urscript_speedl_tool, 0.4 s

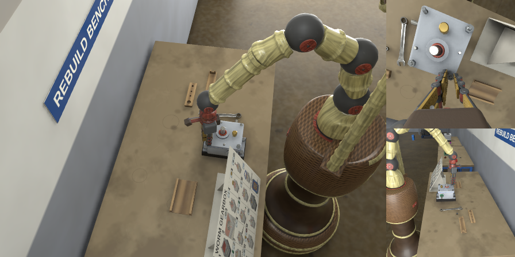R 17 1312 763, 0 100 0, 21 0 -98, 16. Base. Camera 1465, -3 85 53, 100 4 0

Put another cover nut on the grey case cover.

speedl(in_tool([0.000, 0.001, 0.000, 0.01, -0.01, -0.01]), a=5)
rq_move(195)
set_base([0.000, 0.000, 0.000])
